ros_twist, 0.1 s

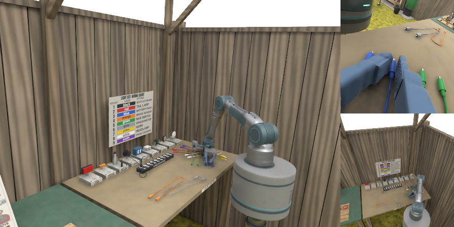R 398 -123 858, -35 87 -35, 91 41 12, 10. Base. Camera -196 1503 1619, 48 -85 -23, -87 -50 5

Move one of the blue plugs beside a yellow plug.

twist: {linear: {x: 0.000, y: 0.000, z: 0.000}, angular: {x: 0.00, y: 0.00, z: 0.00}}
gripper: {position: 0.008}
cmd_vel: {linear: {x: 0.000, y: 0.000}, angular: {z: 0.00}}
